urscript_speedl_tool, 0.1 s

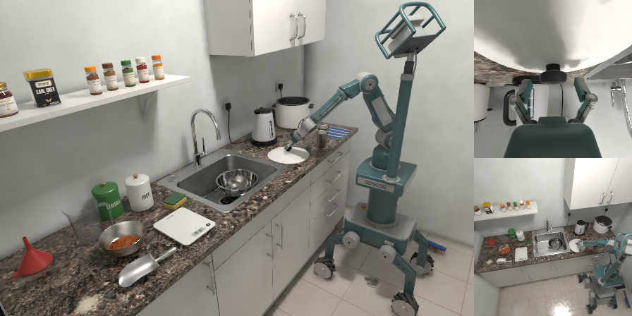R 257 733 1693, -48 77 41, -65 0 -76, 64. Base. Camera 1704, -3 42 91, 100 7 0

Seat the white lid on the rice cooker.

speedl(in_tool([0.002, 0.000, 0.034, 0.04, 0.01, 0.05]), a=5)
rq_move(168)
set_base([0.000, 0.000, 0.00])
